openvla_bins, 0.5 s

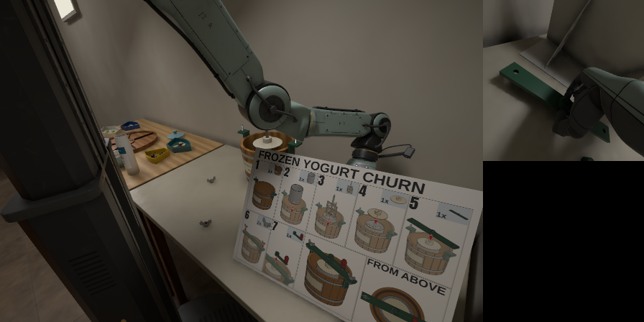R 334 162 643, 11 88 46, -60 43 -68, 18, tips 23 30 129, 23 82 130, 8 54 76, -14 51 67. Base. Camera 505, -10 -88 -46

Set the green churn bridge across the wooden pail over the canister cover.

170 73 69 116 63 96 7 128 128 128 128 128 128 128 128 128 128 128 128 128 128 128
